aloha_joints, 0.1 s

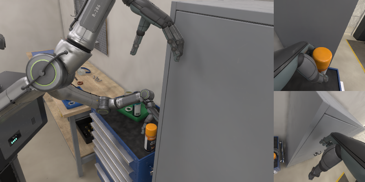R joints 123 10 33 14 -115 24, 710 13 695, 0 0 -100, 100 0 0, 114, tips 18 -13 147, 25 124 148, 5 125 149, -15 125 145, -33 123 122. L joints 36 36 84 75 -83 8, 706 293 112, -21 -58 -79, -94 34 0, 85, tips 18 -5 148, 25 -108 149, 5 -108 149, -15 -108 144, -33 -110 129. Torso joints 836. Camera 755 -586 883, -14 86 -48, 98 18 3
[0.621, 0.624, 1.462, 1.305, -1.448, 0.147, 0.75, 0.018, -0.005, 0.148, 0.025, -0.108, 0.149, 0.005, -0.108, 0.149, -0.015, -0.108, 0.144, -0.033, -0.110, 0.129, 2.146, 0.170, 0.571, 0.246, -2.005, 0.422, 1.00, 0.018, -0.013, 0.147, 0.025, 0.124, 0.148, 0.005, 0.125, 0.149, -0.015, 0.125, 0.145, -0.033, 0.123, 0.122, 0.836]

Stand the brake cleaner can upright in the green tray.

[0.621, 0.622, 1.462, 1.302, -1.447, 0.147, 0.75, 0.018, -0.005, 0.148, 0.025, -0.108, 0.149, 0.005, -0.107, 0.149, -0.015, -0.106, 0.144, -0.033, -0.110, 0.129, 2.145, 0.170, 0.572, 0.246, -2.005, 0.422, 1.00, 0.018, -0.013, 0.147, 0.025, 0.124, 0.148, 0.005, 0.125, 0.149, -0.015, 0.125, 0.145, -0.033, 0.123, 0.122, 0.836]
